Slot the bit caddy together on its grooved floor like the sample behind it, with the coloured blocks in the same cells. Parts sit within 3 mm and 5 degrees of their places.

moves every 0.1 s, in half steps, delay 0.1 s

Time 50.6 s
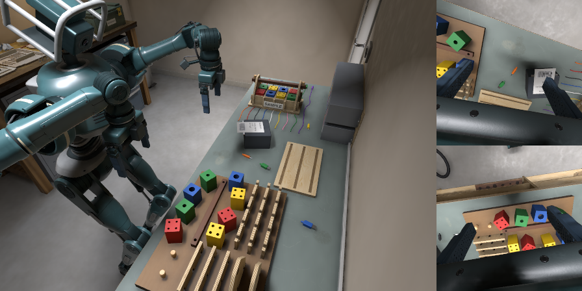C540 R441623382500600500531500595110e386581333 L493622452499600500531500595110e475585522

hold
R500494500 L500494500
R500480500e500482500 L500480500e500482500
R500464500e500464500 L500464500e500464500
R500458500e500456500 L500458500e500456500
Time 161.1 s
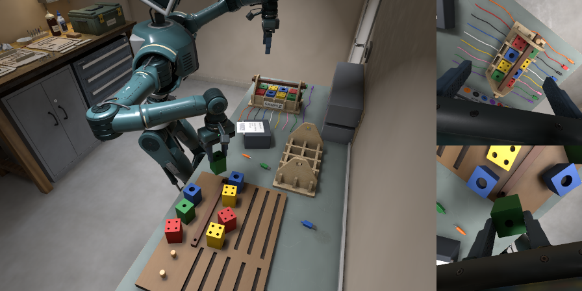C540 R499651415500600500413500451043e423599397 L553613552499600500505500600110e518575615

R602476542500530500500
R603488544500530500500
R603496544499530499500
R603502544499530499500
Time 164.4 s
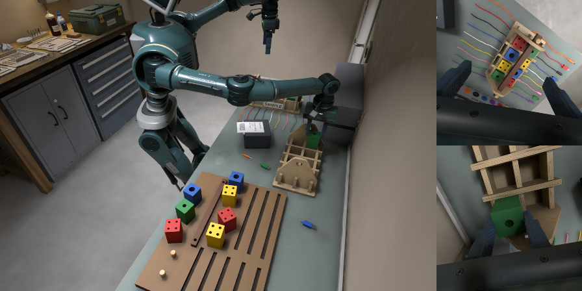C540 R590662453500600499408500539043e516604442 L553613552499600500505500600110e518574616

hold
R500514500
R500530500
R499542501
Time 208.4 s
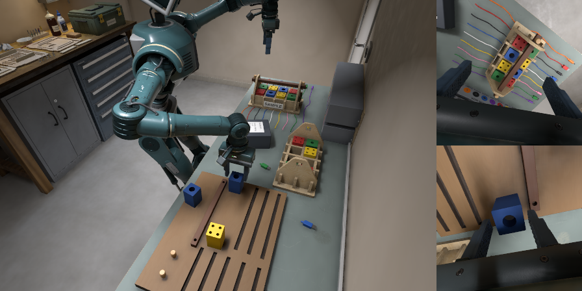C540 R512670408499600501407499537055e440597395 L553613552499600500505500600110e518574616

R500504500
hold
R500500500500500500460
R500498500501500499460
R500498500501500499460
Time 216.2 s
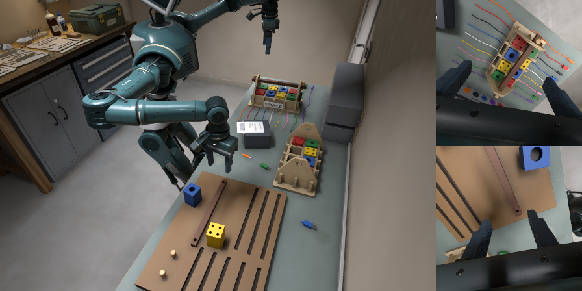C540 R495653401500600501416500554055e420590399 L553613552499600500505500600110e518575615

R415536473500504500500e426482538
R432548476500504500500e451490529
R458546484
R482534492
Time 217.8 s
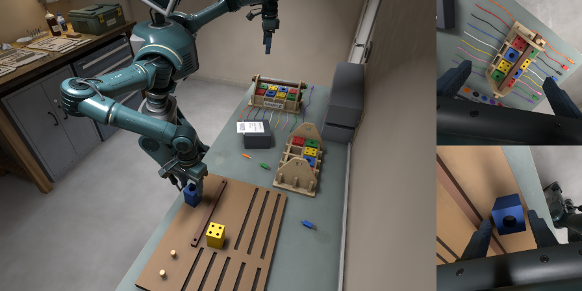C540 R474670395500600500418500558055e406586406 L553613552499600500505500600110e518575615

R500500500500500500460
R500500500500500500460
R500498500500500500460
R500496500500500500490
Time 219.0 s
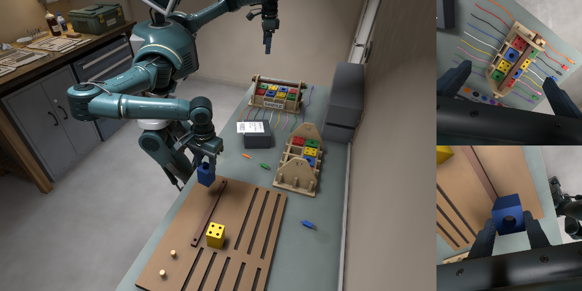C540 R489651402499600500416499555042e412587403 L553613552499600500505500600110e518575615

R599488551501494499500
R597496552501494499500
R597500552500494500500
R597502552500494500500
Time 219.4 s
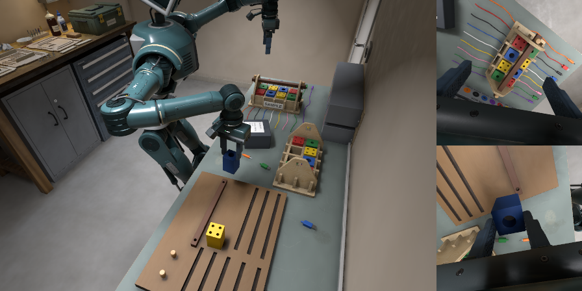C540 R510648413499600501414499551042e434595395 L553613552499600500505500600110e518575615

R597502552499494499500
R597502552499494499500
R597502552501494499500
R599500551501494499500e605520534
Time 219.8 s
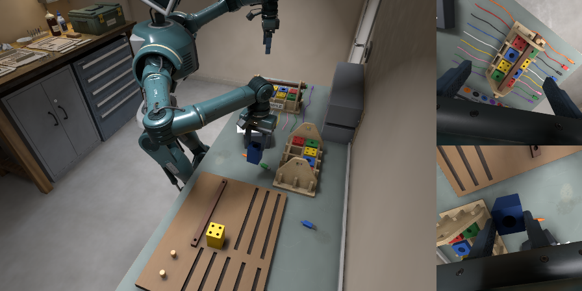C540 R532649425499600500412499547042e460604396 L553613552499600500505500600110e518575615

R599500551499494499500
R597502552499494499500
R597504552499494499500
R596504550499494499500
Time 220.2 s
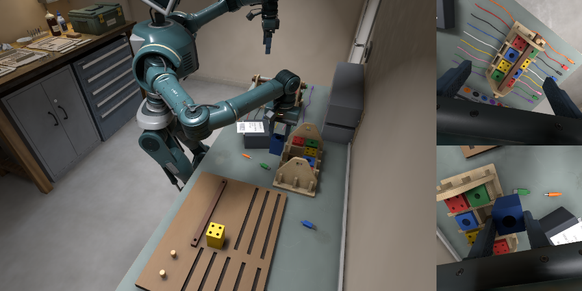C540 R553649436499600500410499543042e483608405 L553613552499600500505500600110e518574615

R589510546501494499500
R578518540501494499500
R550526525
R524528511
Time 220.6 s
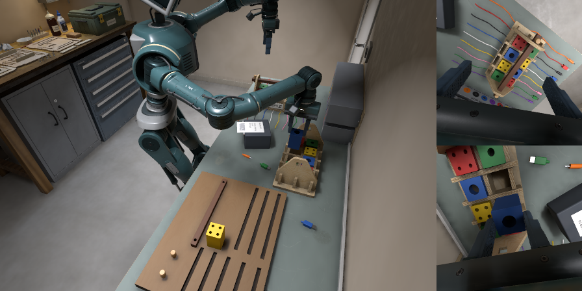C540 R571652445499600500408499539042e500609419 L553613552499600500505500600110e518574615

R506518500
hold
hold
hold
R500510500
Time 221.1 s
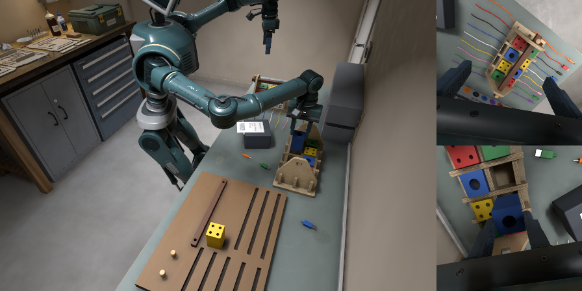C540 R573655446500600500408500539042e502610421 L553613552499600500505500600110e518574615

R500520500497500500500
R499520501
R499512501
R500508500
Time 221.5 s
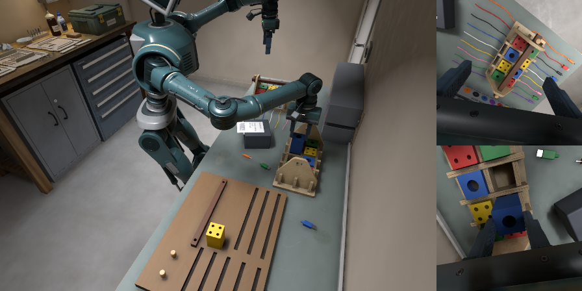C540 R572658446499600499408500539042e502611421 L553613552499600500505500600110e518574616

R501508499
R500510500
R500510500
R500506500
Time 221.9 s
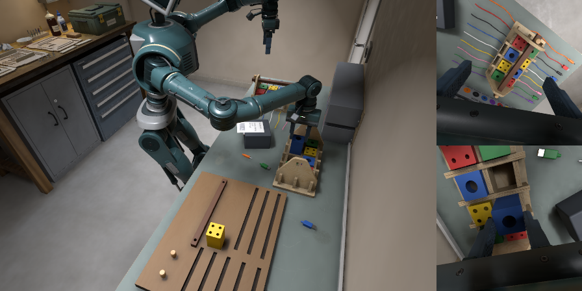C540 R573660446500600499408500539042e502612421 L553613552499600500505500600110e518574616

hold
hold
R500512500
R500528500
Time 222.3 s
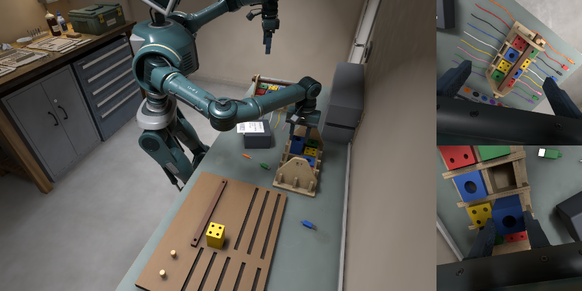C540 R573661446500600499408500539042e502613421 L553613552499600500505500600110e518574616

R500538500
R500538500
R500528500
R500516500
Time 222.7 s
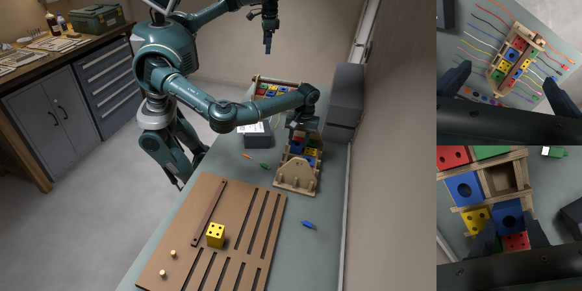C540 R573668446500600499408500539042e501615422 L553613552499600500505500600110e518574616

R500508500
R500504500500500500510
hold
hold
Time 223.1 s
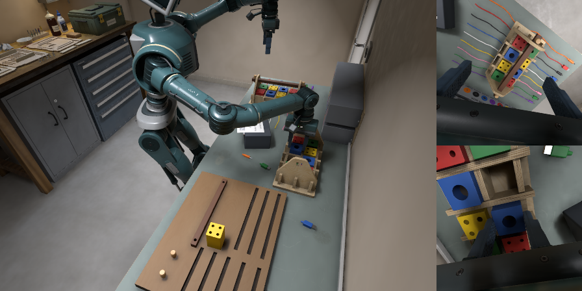C540 R572671446500600499408500539044e501616422 L553613552499600500505500600110e518574616

hold
R500496500
R499484499
R497464497
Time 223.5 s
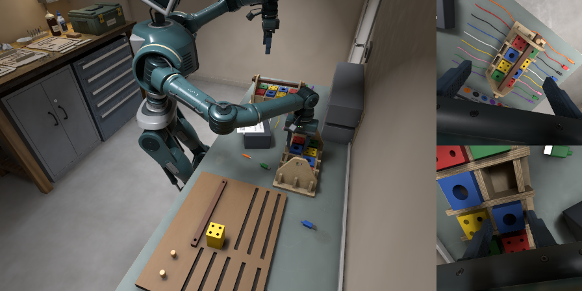C540 R573671446500600499408500539052e501616422 L553613552499600500505500600110e518574616

R489438488500500500503
R480418475
R462422456500498500500
R447436440
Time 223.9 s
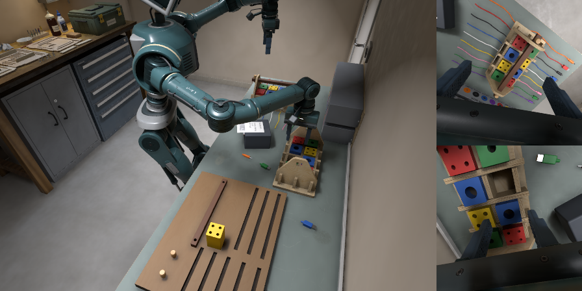C540 R570658443500600499408500539055e499612419 L553613552499600500505500600110e518574616

R436458425500498500500
R432474421
R430490418501498501500
R430500418
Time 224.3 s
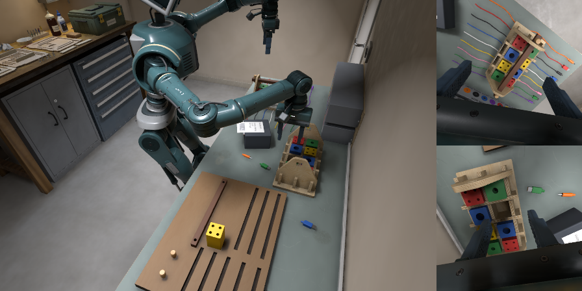C540 R557648428500600499407501538055e486608407 L553613552499600500505500600110e518575616

R430508418500498500500
R430512418500496500500
R430514418
R431516419
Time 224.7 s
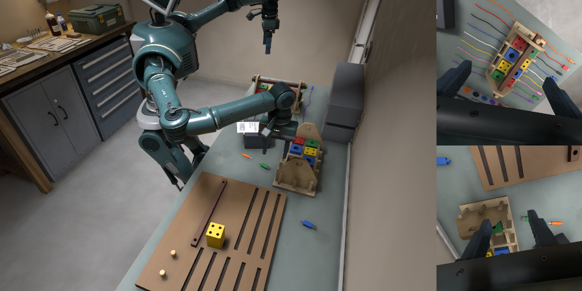C540 R542649410500600500407500536055e468605398 L553613552499600500505500600110e518575616

R431516419500498500500
R430516418
R430516418500498503500
R431516419
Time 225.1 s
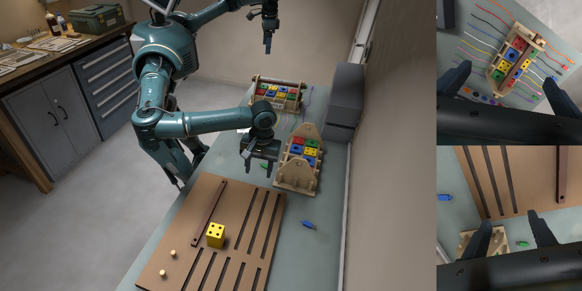C540 R526653393500600500406501535055e450601395 L553613552499600500505500600110e518575616

R431516419500498500500
R430516418
R428516417500498500500e456484503
R431516419e463492504
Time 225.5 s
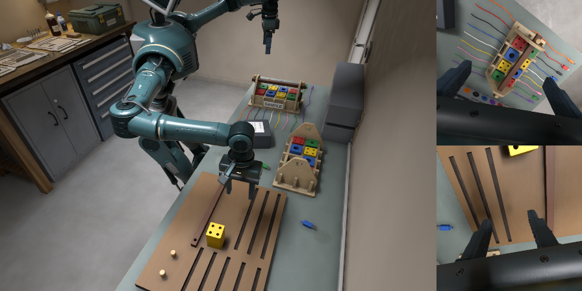C540 R511656375500600500406500533055e438595395 L553613552499600500505500600110e518574616

R436522425500498500500
R442528434
R462530456
R482528478
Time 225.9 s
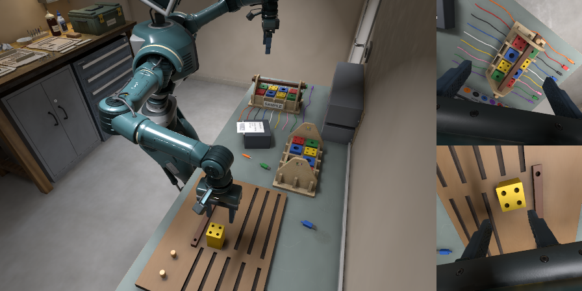C540 R496661359500600500405500532055e432594396 L553613552499600500505500600110e518575615

R493518493
hold
hold
R500498500500498500500
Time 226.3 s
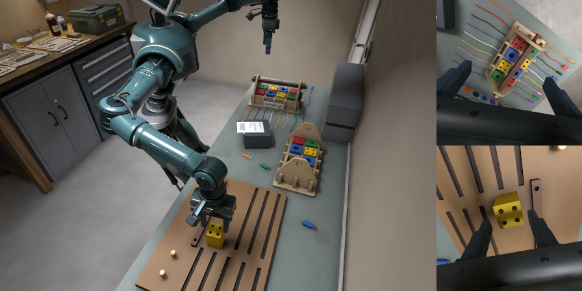C540 R494665356500600500405500532055e432594396 L553613552499600500505500600110e518575615

hold
hold
R503514500
R503526500
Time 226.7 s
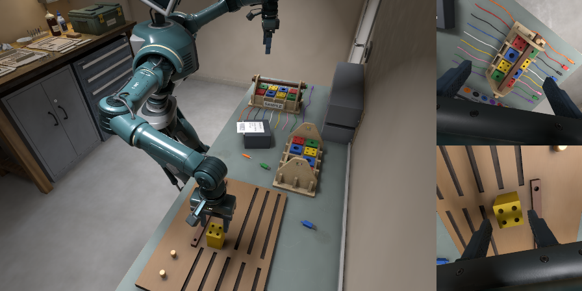C540 R493665356500600500405500531055e432594396 L553613552499600500505500600110e518575615

R501526501
R500520500
hold
hold
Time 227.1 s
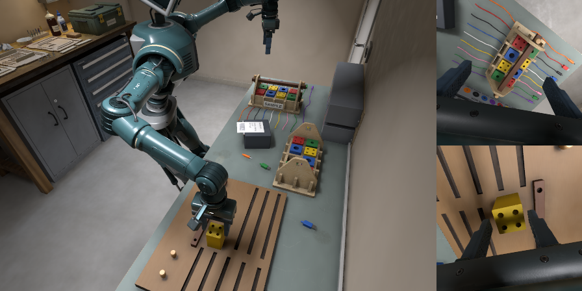C540 R494670356500600500405500531055e433594395 L553613552499600500505500600110e518575615

R500500500
R500500500499502499460
R500500500500502500460
R499500501500500500460
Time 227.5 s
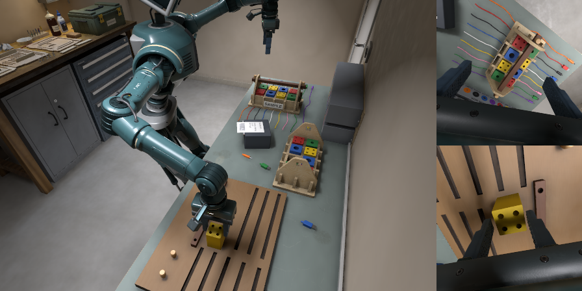C540 R494670356500600500405500532047e433594395 L553613552499600500505500600110e518575615

R500500500500498500460
R500500500500500500490
R500500500500500500490
R503492503500500500490
R505478506
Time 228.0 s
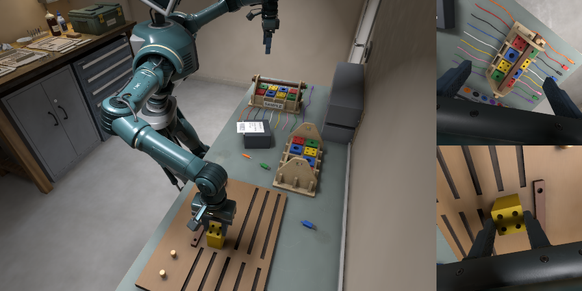C540 R494670356500600500405500532043e433594395 L553613552499600500505500600110e518575615

R518464522
R538456550
R554458570
R563466580
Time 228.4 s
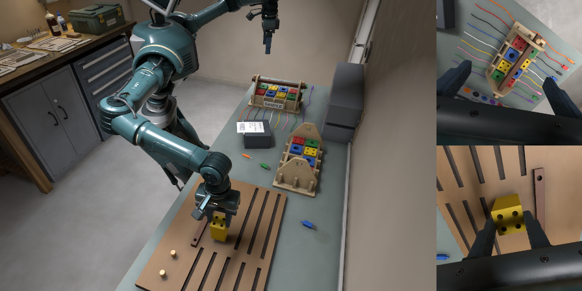C540 R498663361500600500405500532043e432594396 L553613552499600500505500600110e518575615

R567472585
R567472588
R567472588
R566472586
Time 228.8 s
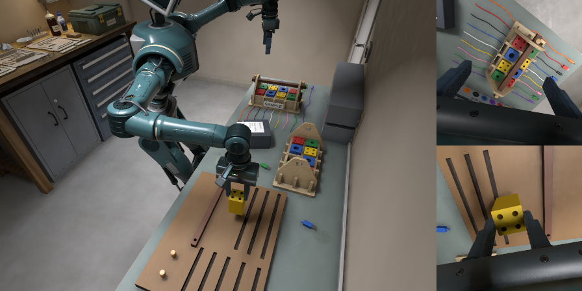C540 R513657380500600500405500532043e439596395 L553613552499600500505500600110e518575615

R566472586
R567472588e572522504
R567474588e576518509
R567474588e582514514
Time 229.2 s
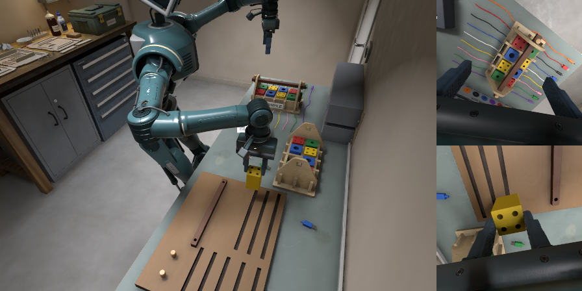C540 R527650398500600500405500532043e452602395 L553613552499600500505500600110e518575615

R567472585
R567472585
R566472586
R566472586
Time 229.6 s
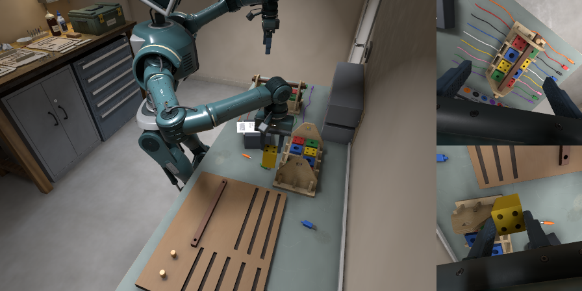C540 R542644417500600500405500532043e471605399 L553613552499600500505500600110e518575615

R566472586
R567474588e584486553
R567474588e581474558
R567472588e575464561
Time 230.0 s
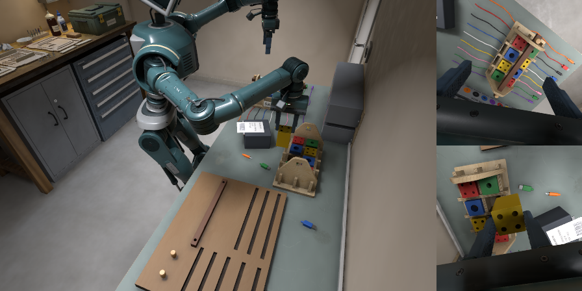C540 R555639434500600500405500532043e490604409 L553613552499600500505500600110e518575615

R566472586e570462569
R565472585e569468578
R565476585
R562484582
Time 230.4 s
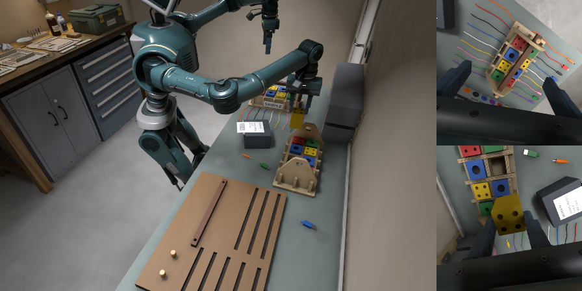C540 R572632454500600500405500532043e506597424 L553613552499600500505500600110e518574615

R548498564
R530512538
R514516515
hold
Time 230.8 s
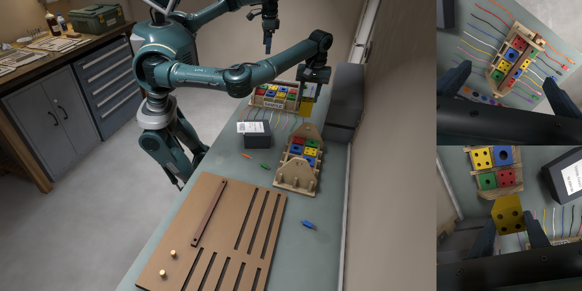C540 R582632468500600499405500532043e515594439 L553613552499600500505500600110e518574616

R500502500
R500500500
hold
B499498499
B497492496
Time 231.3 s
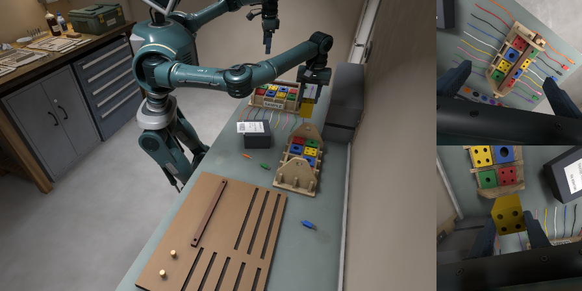C540 R583633469500600500405501532043e515595440 L553613552499600500505500600110e518574616

B495484492
B493477489
B491472486
B490469484
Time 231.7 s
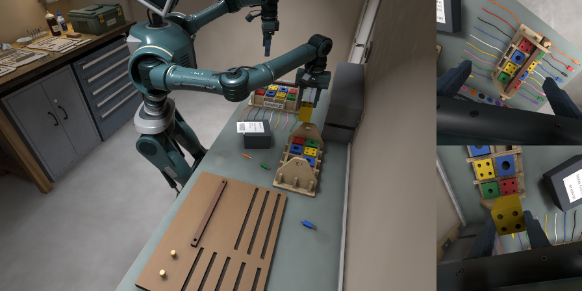C540 R579633460500600499406500534043e511595432 L551613544499600500507500600110e517574608

B490469484
B491472486
B492477488
B495484492
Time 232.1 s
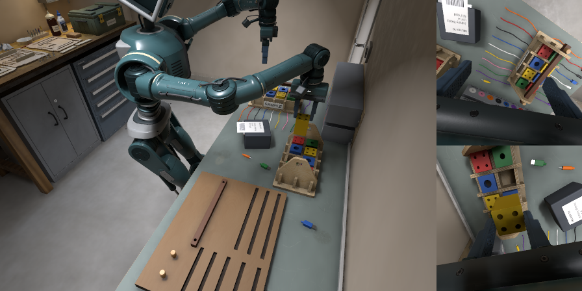C540 R571633440500600500408500538043e501595416 L547613525499600500512500599110e516574591

B497492496
hold
hold
hold
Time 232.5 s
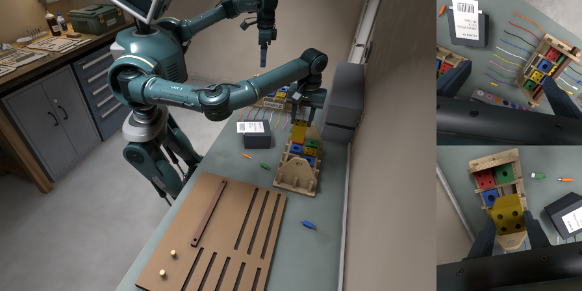C540 R567633433500600500408500539043e497595410 L545613519499600500513500599110e515574585

hold
hold
hold
R500502500
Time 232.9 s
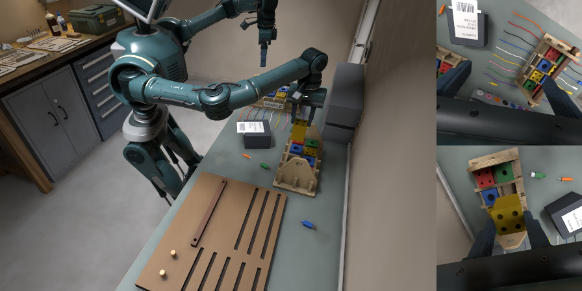C540 R568633434500600500408500539043e498595411 L545613519499600500513500599110e515574586

R500514500
R499530499
R499554499
R500572497
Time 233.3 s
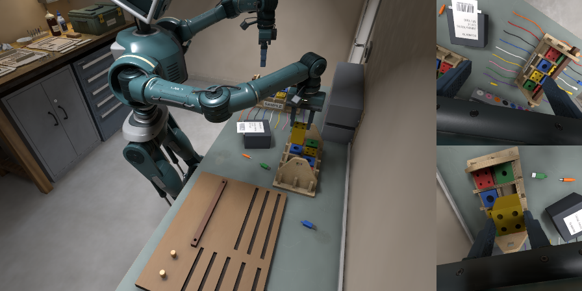C540 R567637434500600499408501539043e497596410 L545613519499600500513500599110e515574586

R500576497
R500566500
R500548500
R500528500
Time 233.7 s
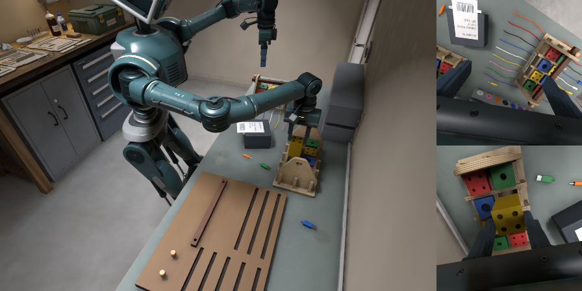C540 R567653433500600499408500539043e496604409 L545613519499600500513500599110e515574586

R500512500
hold
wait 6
R500508500
R500516500
